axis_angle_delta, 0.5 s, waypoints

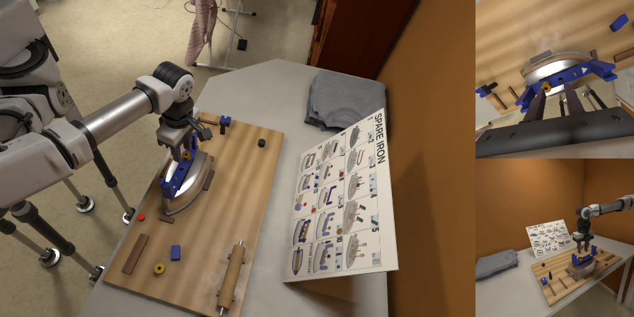R 569 38 158, 0 0 -100, -19 -98 0, 36. Base. Camera 786 -374 752, -10 59 -80, 96 27 7

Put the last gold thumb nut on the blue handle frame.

position: 1.5 -10.6 3.0; rotation: 0.00 0.00 1.00 40.6
base: 0.0 0.0 -0.1
